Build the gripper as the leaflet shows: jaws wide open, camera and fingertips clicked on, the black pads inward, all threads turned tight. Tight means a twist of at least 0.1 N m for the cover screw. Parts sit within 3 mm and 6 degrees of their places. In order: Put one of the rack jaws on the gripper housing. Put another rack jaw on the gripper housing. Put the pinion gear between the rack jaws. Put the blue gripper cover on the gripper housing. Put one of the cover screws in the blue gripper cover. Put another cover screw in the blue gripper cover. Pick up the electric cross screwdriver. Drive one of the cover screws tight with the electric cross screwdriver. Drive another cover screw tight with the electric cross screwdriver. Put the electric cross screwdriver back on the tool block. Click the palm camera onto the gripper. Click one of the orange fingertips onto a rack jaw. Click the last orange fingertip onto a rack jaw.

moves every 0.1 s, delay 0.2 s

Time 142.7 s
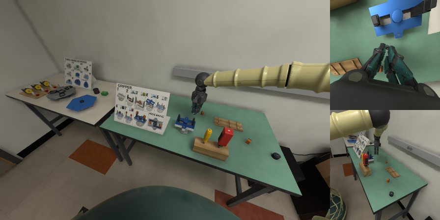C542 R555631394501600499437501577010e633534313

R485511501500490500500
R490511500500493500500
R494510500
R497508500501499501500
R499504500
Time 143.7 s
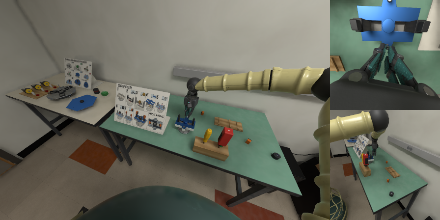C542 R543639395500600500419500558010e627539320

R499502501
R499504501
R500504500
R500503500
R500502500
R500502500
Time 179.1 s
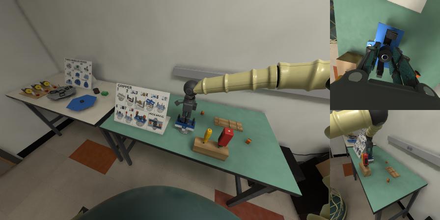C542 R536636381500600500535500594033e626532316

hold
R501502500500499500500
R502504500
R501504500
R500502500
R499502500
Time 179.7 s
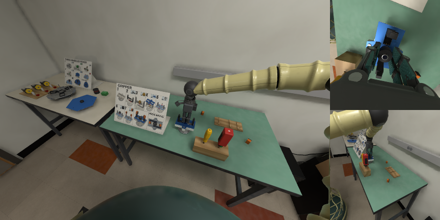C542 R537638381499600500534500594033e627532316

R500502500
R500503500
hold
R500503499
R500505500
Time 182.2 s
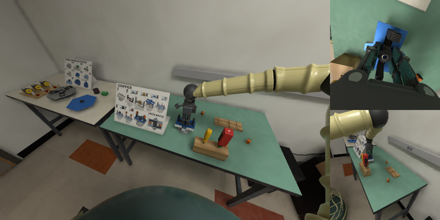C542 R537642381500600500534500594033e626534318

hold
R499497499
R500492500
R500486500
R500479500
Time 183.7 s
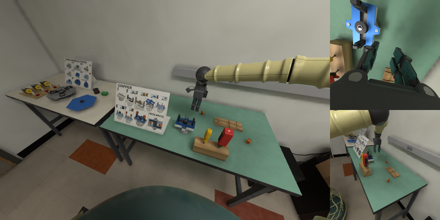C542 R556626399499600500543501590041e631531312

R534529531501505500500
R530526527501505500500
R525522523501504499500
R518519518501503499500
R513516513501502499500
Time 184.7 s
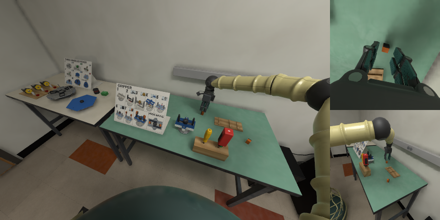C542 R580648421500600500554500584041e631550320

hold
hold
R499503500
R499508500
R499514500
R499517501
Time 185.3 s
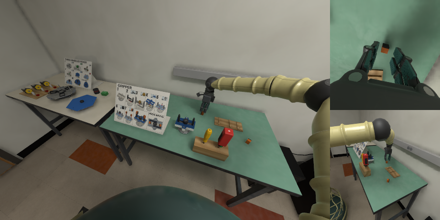C542 R581651421500600500554500584041e631551320

R499518501
R500516500
R500511500
R500506500
hold
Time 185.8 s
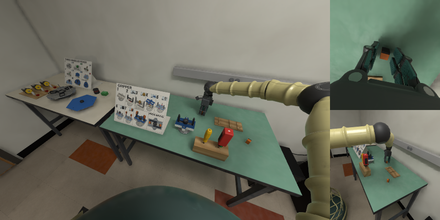C542 R581660421500600500554500584041e630556322

hold
R499500500500500500460
hold
hold
hold
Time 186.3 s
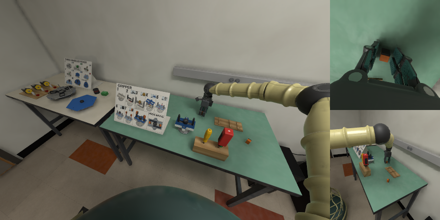C542 R581661421500600500554500584040e630557322

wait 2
R500498500
R500496500
R500493500
R499490499
R497486496
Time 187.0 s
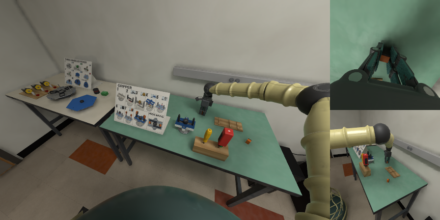C542 R581661421500600500554500584020e630556322

R494481492500499500500
R489475485500498500500
R483471478499496500500
R478466471499495500500
R474463466499495500500
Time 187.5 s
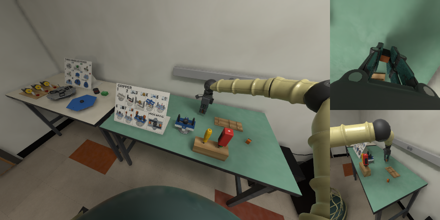C542 R578652418500600501553500585020e632550319

R473461463499494500500
R473461462499494500500
R472463461499494501500
R471467461499494501500
R471476461499495500500
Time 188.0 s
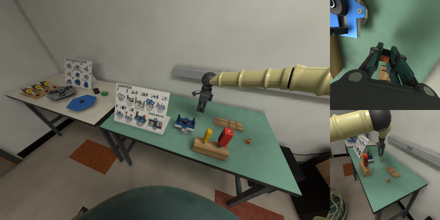C542 R565632400500600501544499590020e636535311

R473486463499495500500
R477497470499496500500
R483505478499497500500
R490509487
R495508494
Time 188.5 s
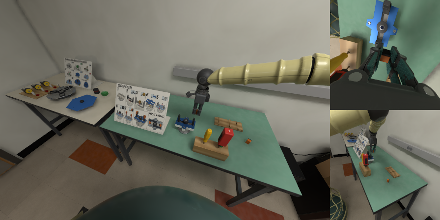C542 R551621380500600501535499594020e636526305

R498505498
hold
hold
hold
R499501499
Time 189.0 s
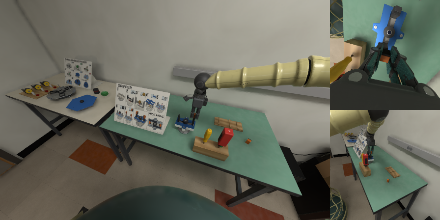C542 R548625377500600500534500594020e636526305

R499503499500499500500
R499504500
R500504500
R500503500
R500502500
R499502500
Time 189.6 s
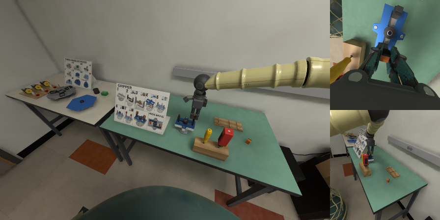C542 R548626376500600500533500594020e636527306

R499502500
R500503500
R500504500
R500506500
R500506500
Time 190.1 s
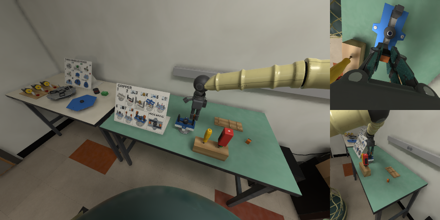C542 R548628376500600500533500594020e636527306

R500507500
R500507500
R500508500
R500510500
R500510500
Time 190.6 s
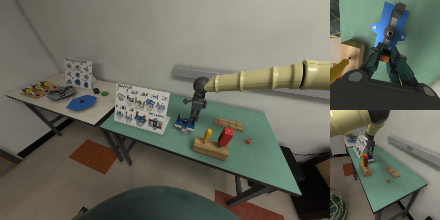C542 R548630377500600500533500594020e636529307

hold
hold
R500502500
R500499500
R500498500
hold
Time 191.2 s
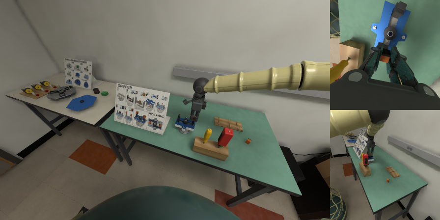C542 R548631376500600500533500594020e636529307

hold
R499498500500500499517
hold
hold
hold
hold
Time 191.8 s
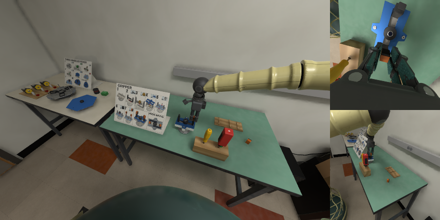C542 R548630376501600500533500594034e635528307

R500496500
R501490499
R505484498500498500500
R511480497500496500503
R521478495500494501500
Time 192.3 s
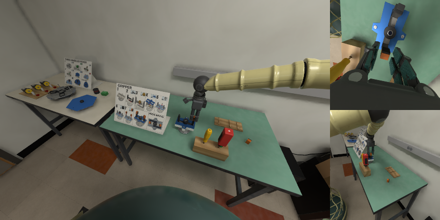C542 R548627376501600500533500594038e635527307

R532478492500491501500
R543484488500487500500
R549493486500485499500
R552502486499484499500
R552509487499484500500
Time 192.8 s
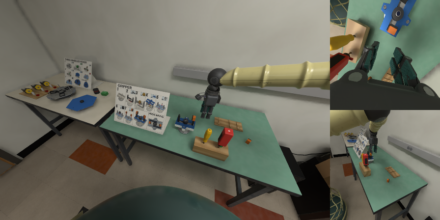C542 R565617372500600501516499599041e647526294

R552517487500484500500e532524466
R552522486500484499500e529526467
R552524486499484499500
R551524486499484499500
R551523486500483499500
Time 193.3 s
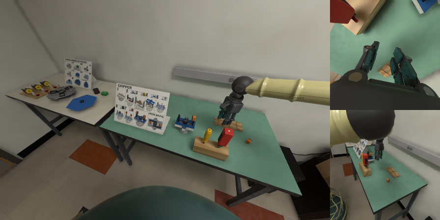C542 R593625364500600500485500599041e664537274

R551523486500483499500
R549523487500485499500
R546522487500486500500
R540519489500487500500
R534516491500489499500
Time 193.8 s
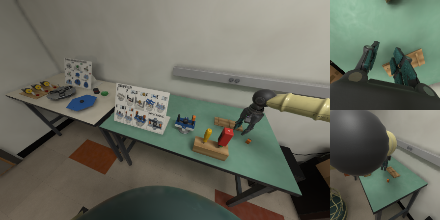C542 R621638357500600500456500590041e675548256

R526513493500491499500
R520512494500493499500
R514511496500496499500
R510511497500497499500
R505509499e502507498
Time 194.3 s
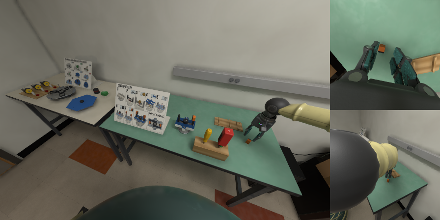C542 R636645353499600500441499581041e679555245

R502507500
R500503500500500500500
hold
hold
hold
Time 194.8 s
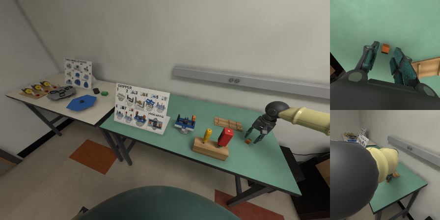C542 R639650352500600500439500579041e680558244

R499504500
R499508500
R499513500
R499516501
R499517501
R499515500
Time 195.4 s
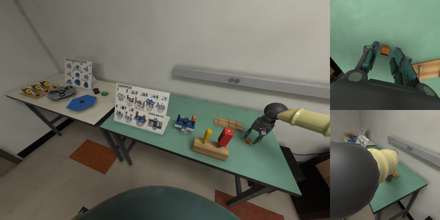C542 R639654352500600500439500579041e680559245

R500511499
R500506500
hold
hold
R499499500500499500460
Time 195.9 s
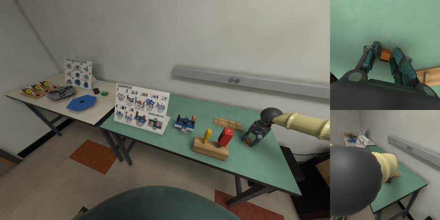C542 R639661352500600500439500579041e680561247

hold
hold
hold
hold
hold
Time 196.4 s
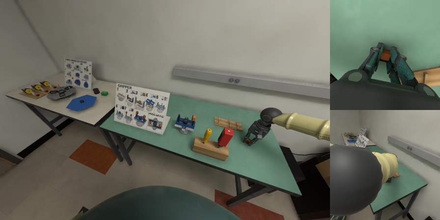C542 R639661352500600500438500579020e680561248

R500498500
R500496500
R499493500
R498491500
R495488501500501500500
R489485503500503500500
R479482506500505500500
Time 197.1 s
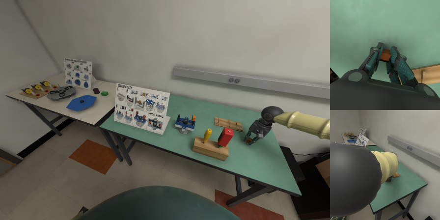C542 R638658352500600500438500579020e680560247

R469479508500507500500
R459477512500510500500
R452476514500513500500e488484529
R448475514500513500500e486485532
R448474515500513500500e483481534
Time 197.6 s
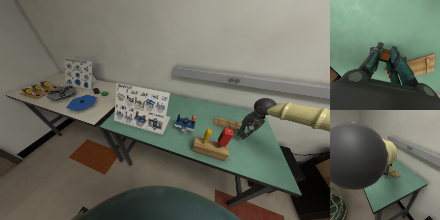C542 R623647357500600501450500587020e677554254

R447474515500513501500
R447475515500513501500
R447475514500514501500
R447475514500514501500
R448475515500513501500
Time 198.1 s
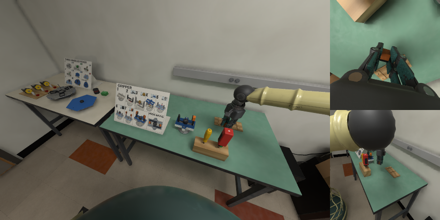C542 R595633365500600500474500596020e667543272

R448474515500513500500
R447475515500513500500e469481532
R447477515501513501500
R447483514501514501500
R447489514500514500500
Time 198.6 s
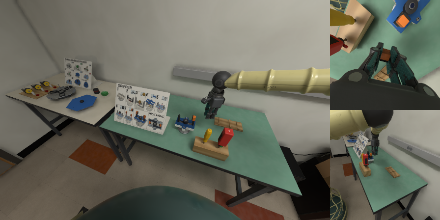C542 R566620373500600500499500600020e651531291

R448496515500512500500
R450502514500511501500
R457506512501510501500
R465507510501509500500
R472508507501507501500
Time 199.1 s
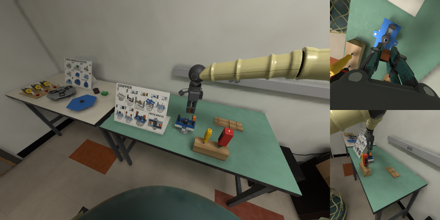C542 R538617381500600500523500597020e630523309

R479509506500505501500
R486511504500503500500
R491511503500502500500
R494510501
R498508500
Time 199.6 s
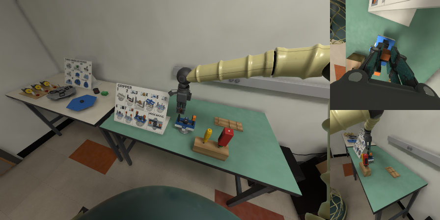C542 R526621384500600500533500595020e618524318

R500505500501501500500
hold
R500499500500500500500
hold
R500500500
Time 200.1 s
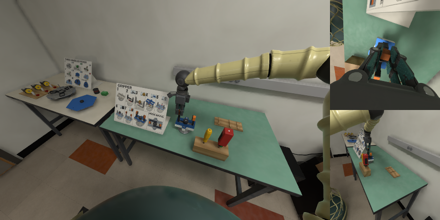C542 R525625385500600500534499594020e617525319

R500503500
R500504500499500499500
R500504500
R500503500
R500503499
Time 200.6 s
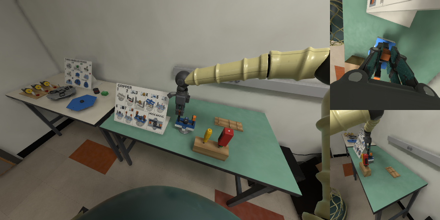C542 R525626385501600499534500594020e617526320

R500502499
R500502500
R500502500
R500504500
R499505500
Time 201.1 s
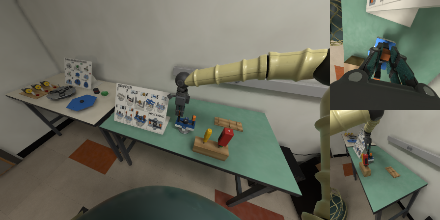C542 R525627385501600499534500594020e616526320

R499506500
R499507500
R500508500
R500508500
R499509500
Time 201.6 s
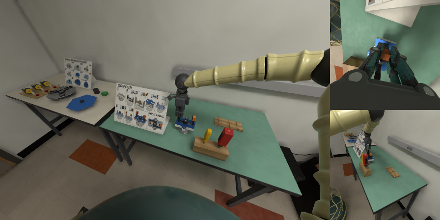C542 R525629385501600499534500594020e616527321

R499510500
hold
hold
R500502500
R500498500
hold
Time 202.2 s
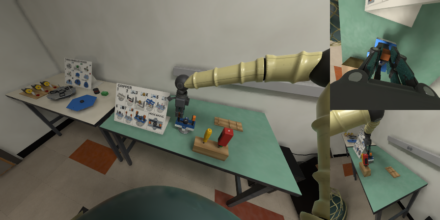C542 R525630385501600500534500594020e616528322

R499498500
R499498500
hold
R499498500500500500516
hold
hold
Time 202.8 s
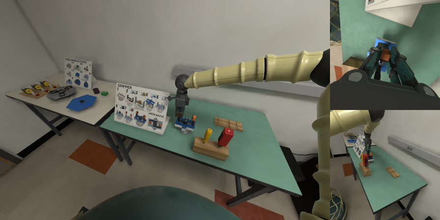C542 R525630384501600499534500594020e616528321

hold
R500500500
R500497500
R500493500
R500487500
R500482499500500500540
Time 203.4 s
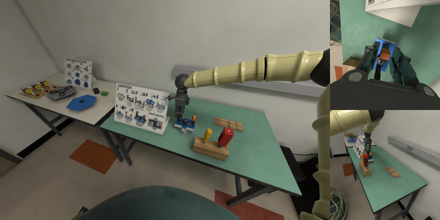C542 R525629385501600499534500594037e616527321

R500476499500500500540
R500472500500500500540
R500473500500500500540
R500478500500500500538
R500484500
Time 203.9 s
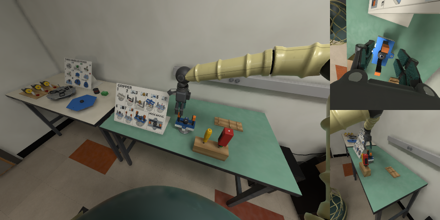C542 R525618385501600500534500594075e617522318

R500489500
hold
hold
hold
hold
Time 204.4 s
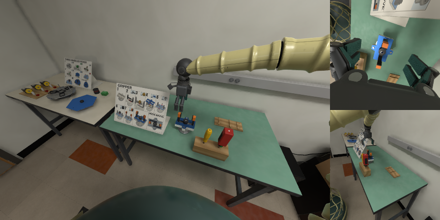C542 R525610385501600500534500594112e617519316

hold
hold
hold
hold
hold
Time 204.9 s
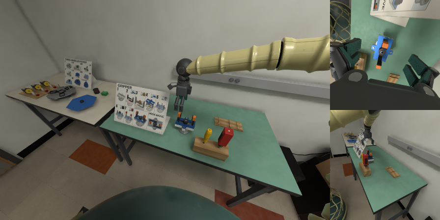C542 R525611385501600499534500594112e617519316

hold
hold
hold
hold
hold
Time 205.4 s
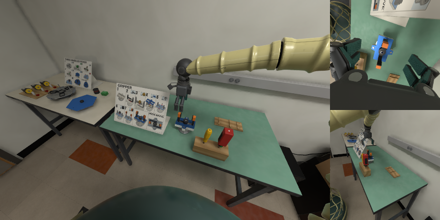C542 R525611385501600499534500594112e617519316

done
